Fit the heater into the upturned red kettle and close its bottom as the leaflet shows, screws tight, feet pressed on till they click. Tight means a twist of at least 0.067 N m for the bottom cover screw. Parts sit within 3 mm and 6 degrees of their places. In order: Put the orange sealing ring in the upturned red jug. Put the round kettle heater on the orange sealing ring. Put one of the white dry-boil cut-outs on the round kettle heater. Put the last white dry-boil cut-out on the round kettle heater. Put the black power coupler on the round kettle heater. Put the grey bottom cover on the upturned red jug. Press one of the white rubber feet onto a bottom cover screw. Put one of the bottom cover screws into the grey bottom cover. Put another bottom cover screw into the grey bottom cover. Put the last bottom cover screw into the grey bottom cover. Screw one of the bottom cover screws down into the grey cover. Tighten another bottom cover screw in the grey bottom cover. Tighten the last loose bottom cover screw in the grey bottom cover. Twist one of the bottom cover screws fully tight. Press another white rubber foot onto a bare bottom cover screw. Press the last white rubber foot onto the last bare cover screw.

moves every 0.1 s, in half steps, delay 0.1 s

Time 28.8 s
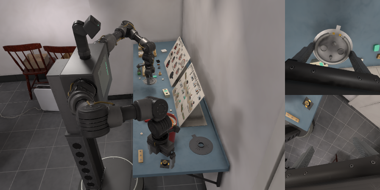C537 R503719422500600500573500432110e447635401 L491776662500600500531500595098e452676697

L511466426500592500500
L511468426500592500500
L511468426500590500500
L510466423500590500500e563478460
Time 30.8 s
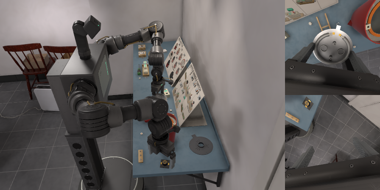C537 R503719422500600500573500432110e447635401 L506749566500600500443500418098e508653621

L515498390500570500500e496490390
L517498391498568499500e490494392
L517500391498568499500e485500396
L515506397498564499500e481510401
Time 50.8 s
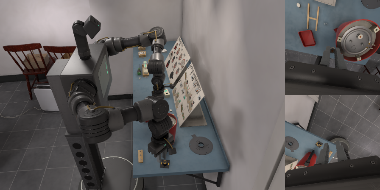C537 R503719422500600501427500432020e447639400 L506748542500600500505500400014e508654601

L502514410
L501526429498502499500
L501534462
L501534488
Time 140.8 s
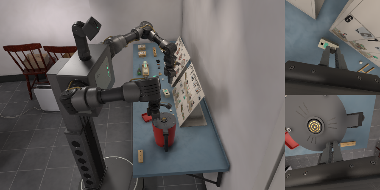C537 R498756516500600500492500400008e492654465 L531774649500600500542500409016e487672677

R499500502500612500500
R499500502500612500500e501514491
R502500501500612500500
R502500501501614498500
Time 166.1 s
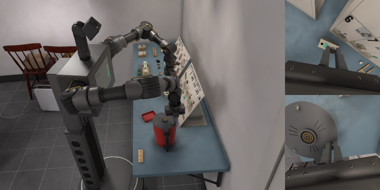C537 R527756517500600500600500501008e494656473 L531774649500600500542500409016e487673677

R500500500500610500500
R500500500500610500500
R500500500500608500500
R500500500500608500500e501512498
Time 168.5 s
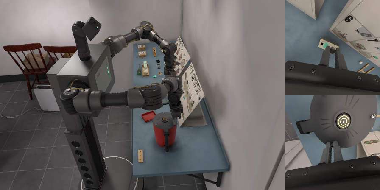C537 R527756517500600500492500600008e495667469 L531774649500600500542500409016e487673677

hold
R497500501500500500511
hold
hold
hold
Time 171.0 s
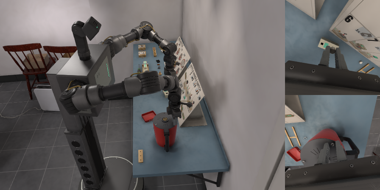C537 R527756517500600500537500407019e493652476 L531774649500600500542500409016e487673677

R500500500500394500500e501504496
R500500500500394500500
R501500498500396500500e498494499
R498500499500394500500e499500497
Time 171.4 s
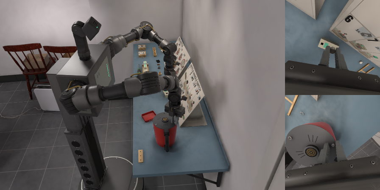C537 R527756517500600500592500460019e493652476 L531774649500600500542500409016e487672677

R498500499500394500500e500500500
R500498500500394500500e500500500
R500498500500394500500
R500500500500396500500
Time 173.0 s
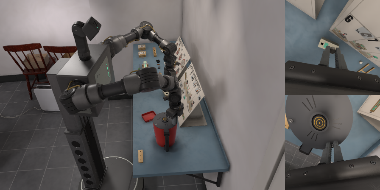C537 R527756517500600500566500575008e492649479 L531774649500600500542500409016e487673677

hold
R500498500500508500497
R500498500500546500500
R500498500500588500500
R500498500500610500500
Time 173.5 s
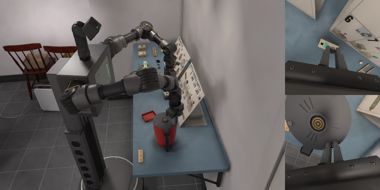C537 R527756517500600500576500565008e493650478 L531774649500600500542500409016e487673677

R500498500500612500500
R500498500500610500500
R498498499500614500500
R498498499501614498500
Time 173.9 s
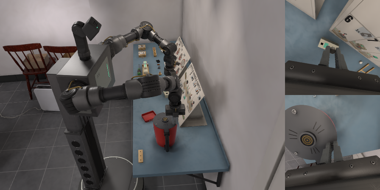C537 R527756517500600500598500479008e494658473 L531774649500600500542500409016e487673677

R498498499501612498500
R500498500500614500500
R499498502500612500500
R499498502500612500500e501508496
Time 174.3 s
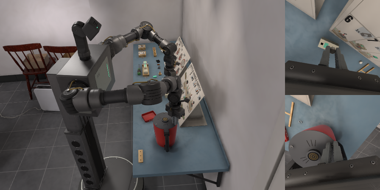C537 R527756517500600500549500413008e495664470 L531774649500600500542500409016e487673677

R497498501500612500500e500496500
R497498501500612500500e500498500
R497498501500612500500e500498500
R498500499500614500500e500502500
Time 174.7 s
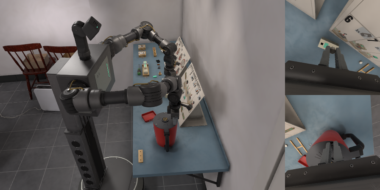C537 R527756517501600500480500402008e495664470 L531774649500600500542500409016e487672677

R497498501500614500500e500500500
R497498501502614501500e500502500
R497498501502612501500e500498500
R498498499500612500500e499492504
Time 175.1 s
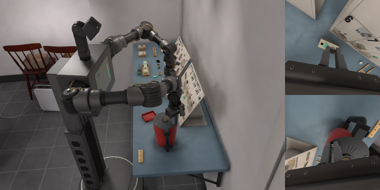C537 R527756517500600500413500450008e495664470 L531774649500600500542500409016e487672677

R498498499500612500500e499496504
R498498499500614500500e500502500
R497498501500612500500e501502503
R498498499500614500500e500498500
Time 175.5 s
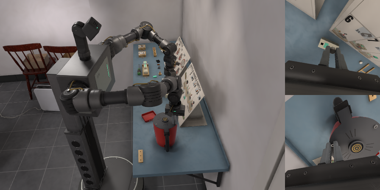C537 R527756517500600500405500530008e495664470 L531774649500600500542500409016e487673677

R498498499502614501500e500498500
R498498499502612501500e500500500
R499498502500604500511
R497498501500566500500
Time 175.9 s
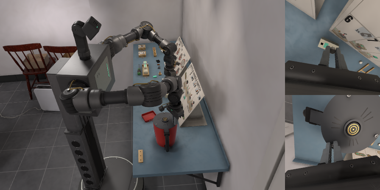C537 R527756517500600500459500591008e495664470 L531774649500600500542500409016e487672677

R498498499500526500500
hold
R499500502500492500500
R499500502500456500500
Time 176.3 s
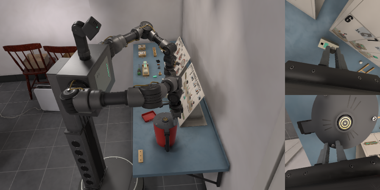C537 R527756516500600500487500599019e495665470 L531774649500600500542500409016e487672677

R500500500500416500500e499480509
R501500498500398500500
R500498500500394500500e498472511
R498498499500396500500
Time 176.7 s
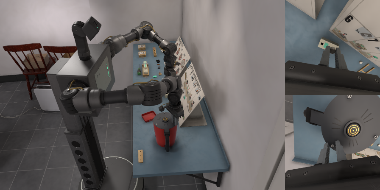C537 R527756517500600500440500580019e494662471 L531774649500600500542500409016e487672677

R500500500500394500500e496468517
R500500500500394500500
R500498500500394500500
R500498500500394500500
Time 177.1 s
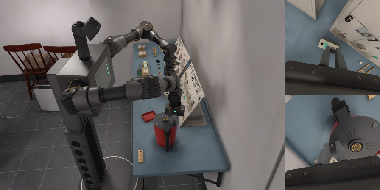C537 R527756517500600500400500505019e494655475 L531774649500600500542500409016e487673677

R498500499500392500500e498486511
R499500497500394500500
R500500500500396500500e499496502
R500498500500394500500e501504496
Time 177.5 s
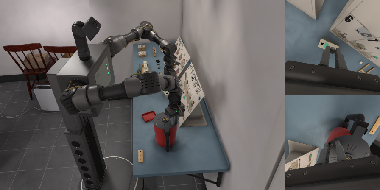C537 R527756517500600500427500432019e493652477 L531774649500600500542500409016e487673677

R500500500500394500500e501504496
R500500500500394500500e500500500
R500500500500396500500e500500500
R498500499500394500500e500498500
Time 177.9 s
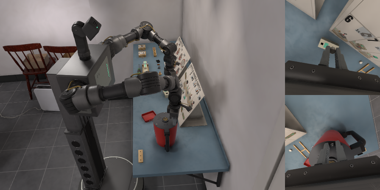C537 R527756517500600500496500400019e493653476 L531774649500600500542500409016e487673677

R498500499500394500500e499500497
R500500500500394500500e499500497
R500500500500394500500e500500500
R500498500500396500500e499498497
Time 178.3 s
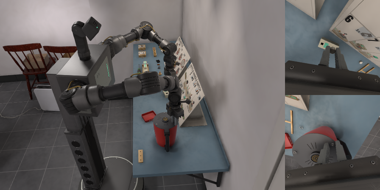C537 R527756517500600500561500421019e493653476 L531774649500600500542500409016e487673677

R500500500500394500500e499498497
R500500500500394500500e500500500
R498500499500400500500e500500500
R498500499500436500500
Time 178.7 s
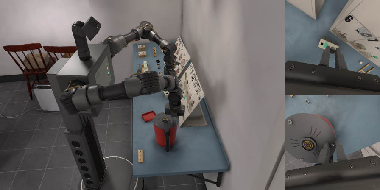C537 R527756517500600500599500486019e493652476 L531774649500600500542500409016e487672677

hold
hold
hold
R502498501
R503498502500500500488
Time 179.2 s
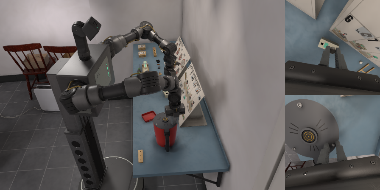C537 R527756517500600500599500514019e493652476 L531774649500600500542500409016e487673677

hold
hold
hold
hold
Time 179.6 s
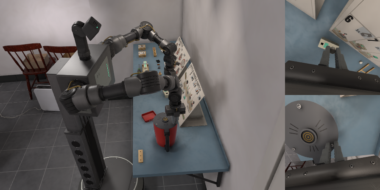C537 R527756517500600500599500514008e493652477 L531774649500600500542500409016e487673677

hold
R500500500500508500497
R500500500500544500500
R500500500502582501500
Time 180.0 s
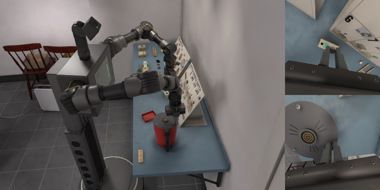C537 R527756517500600500600500501008e493653476 L531774649500600500542500409016e487673677

R500500500502602501500
R498500499500604500500
R498500499500606500500
R498500499500606500500
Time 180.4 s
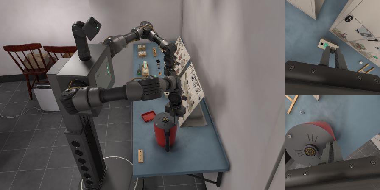C537 R528756517500600500573500432008e494659473 L531774649500600500542500409016e487673677

R498500499500606500500
R497500501500604500500
R497500501500604500500e501512498
R499500502500606500500e501504503
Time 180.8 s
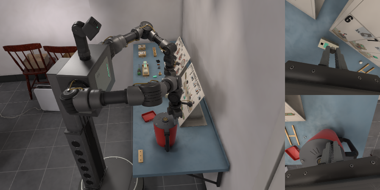C537 R528756517501600500514500401008e495663471 L531774649500600500542500409016e487673677

R497500501500606500500e500496500
R497500501502606501500
R497500501502606501500e500500500
R497500501500606500500e499494504
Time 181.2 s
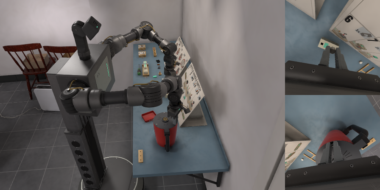C537 R528756517500600500432500427008e495664470 L531774649500600500542500409016e487672677

R497500501500604500500e499494504
R497500501502606501500
R497500501502604501500e500500500
R499500502501604503500e500494507
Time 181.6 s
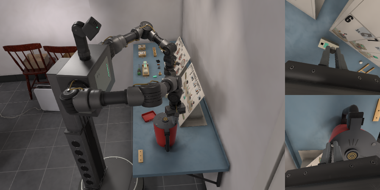C537 R528756517501600500401501486008e495664470 L531774649500600500542500409016e487673677

R499500502499606502500e501500503
R500500500500606500500e500500500
R498500499500606500500e500502500
R498500499500606500500e500500500
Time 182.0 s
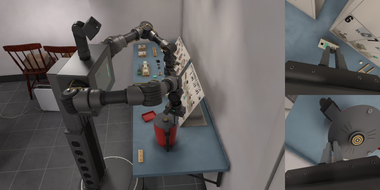C537 R528756517500600500426500567008e495664471 L531774649500600500542500409016e487673677

R498500499500606500500e501506496
R500500500500598500511
R500500500500564500500
hold
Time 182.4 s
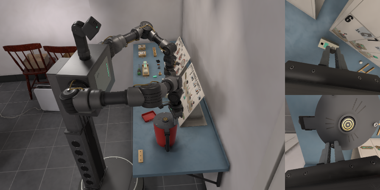C537 R527756517500600500479500598018e495665471 L531774649500600500542500409016e487672677

hold
R498498499500492500500
R498498499500458500500
R500500500500422500500e498476506
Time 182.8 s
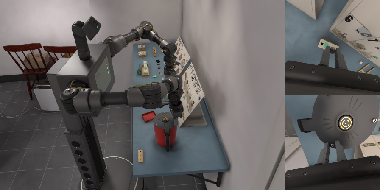C537 R527756517500600500478500598019e495666470 L531774649500600500542500409016e487672677

R500500500500404500500
R500498500500402500500
R499498502502400501500
R500500500500400500500e497472512
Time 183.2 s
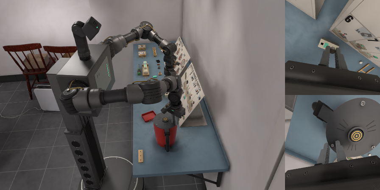C537 R527756517500600500421500561019e494661472 L531774649500600500542500409016e487673677

R498500499500398500500
R500498500500400500500
R500500500500400500500
R500500500500400500500
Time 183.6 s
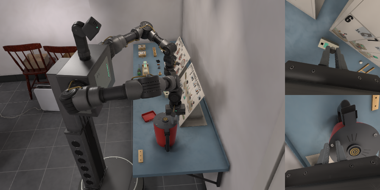C537 R527756517500600500402500482019e494655475 L531774649500600500542500409016e487673677

R500500500500400500500
R500498500500402500500e499494502
R500500500500400500500
R501500498500400500500e501502496
